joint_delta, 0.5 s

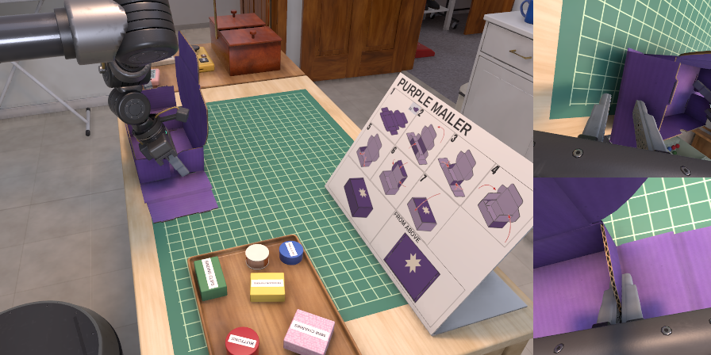R joints 92 11 -125 107 -63 -33 16, 529 -146 18, 43 -9 -90, -19 -98 1, 2. L joints 89 38 -109 91 -43 16 -42, 564 168 82, 2 -53 -85, -17 -84 52, 30. Torso joints 774. Base. Camera 260 -1009 624, 41 70 -58, 86 -50 0

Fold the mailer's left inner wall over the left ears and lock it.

R488497494488511487490498 L483480524599539329556516 T498 B500500500
